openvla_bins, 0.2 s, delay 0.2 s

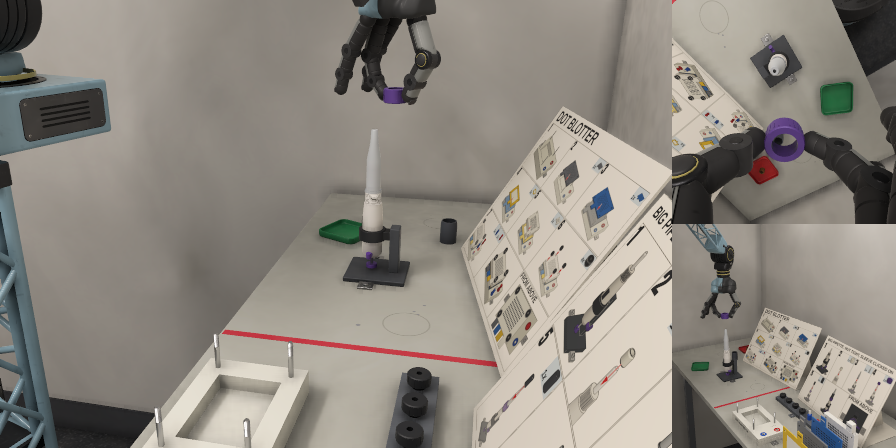R 96 -217 987, 0 94 34, -67 -25 70, 32, tips 0 -28 175, 30 97 175, 0 27 177, -30 95 176. Base. Camera 1250, 0 -94 -34

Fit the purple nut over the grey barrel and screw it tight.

122 142 123 129 102 119 29 128 128 128 128 128 128 128 128 128 128 128 128 128 128 128
